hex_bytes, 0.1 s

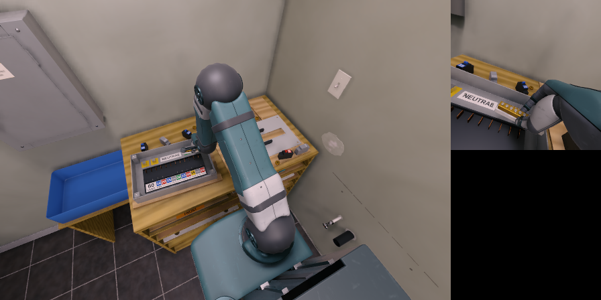R -168 750 554, -32 95 2, -13 -7 99, 1, tips 15 34 125, 16 56 126, 7 45 63. Base. Head -24 54. Camera 870, 0 81 59, 100 0 0

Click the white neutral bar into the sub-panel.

92F86C8828397FB786FFF800800800800800800800800800800800800800800
